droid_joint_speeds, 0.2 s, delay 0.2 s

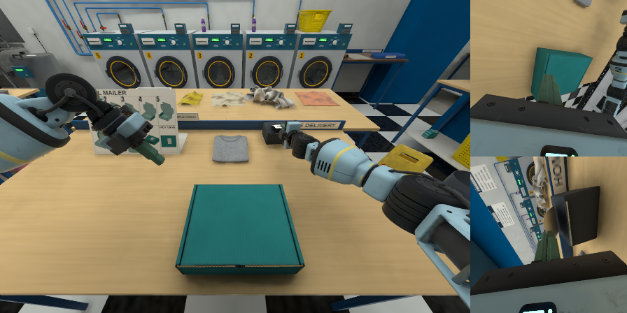R joints 96 26 -84 57 -9 -26 2, 831 -226 123, 98 8 -21, -21 -1 -98, 0. L joints 103 53 -63 100 -72 86 -133, 506 210 217, -1 -53 -85, 0 -85 53, 0. Torso joints 419. Base. Head 0 42. Camera 191 0 513, 74 0 -67, 0 -100 0

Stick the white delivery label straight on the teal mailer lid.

[0.04, 0.08, -0.02, 0.15, 0.08, -0.08, -0.05, 1.00, 0.00, 0.00, 0.00, 0.00, 0.00, 0.00, 0.00, 1.00, 0.000, 0.000, 0.000, 0.00, 0.00, 0.00]
